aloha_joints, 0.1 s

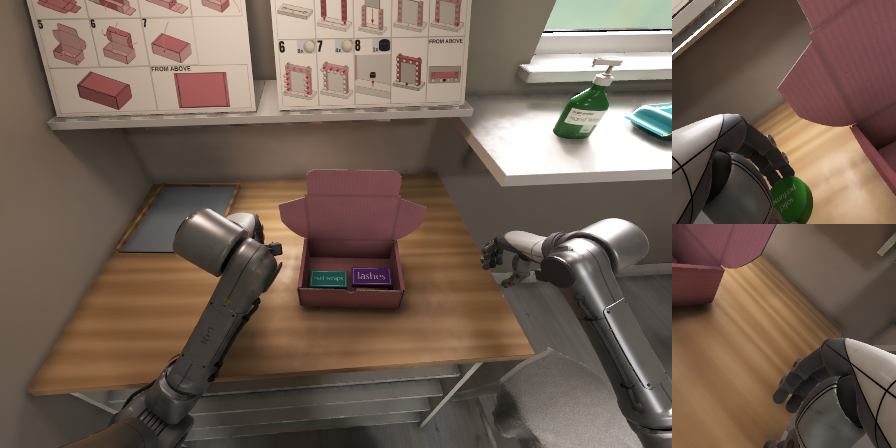R joints 8 37 -3 125 41 -86 8, 545 -351 821, 0 0 -100, 94 35 0, 36, tips 14 25 134, 25 77 135, 7 77 135, -11 77 132. L joints 17 13 -25 133 -9 -107 36, 538 194 875, 12 1 -99, -98 -15 -12, 43, tips 13 -19 134, 25 -78 136, 7 -79 136, -11 -73 131. Torso joints 671. Base. Head 2 45. Camera 135 2 1373, 71 3 -71, 4 -100 0
[0.297, 0.225, -0.428, 2.321, -0.150, -1.869, 0.629, 0.41, 0.013, -0.019, 0.134, 0.025, -0.078, 0.136, 0.007, -0.079, 0.136, -0.011, -0.073, 0.131, 0.140, 0.650, -0.048, 2.189, 0.710, -1.501, 0.133, 0.35, 0.014, 0.025, 0.134, 0.025, 0.077, 0.135, 0.007, 0.077, 0.135, -0.011, 0.077, 0.132, 0.671, 0.000, 0.000, 0.000, 0.040, 0.780]

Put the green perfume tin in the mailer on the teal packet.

[0.365, 0.213, -0.598, 2.288, -0.167, -1.894, 0.736, 0.27, 0.014, -0.031, 0.132, 0.024, -0.071, 0.134, 0.007, -0.074, 0.134, -0.011, -0.073, 0.131, 0.139, 0.649, -0.048, 2.187, 0.710, -1.499, 0.132, 0.35, 0.014, 0.025, 0.134, 0.025, 0.078, 0.135, 0.007, 0.077, 0.135, -0.011, 0.077, 0.131, 0.671, 0.000, 0.000, 0.000, 0.040, 0.780]
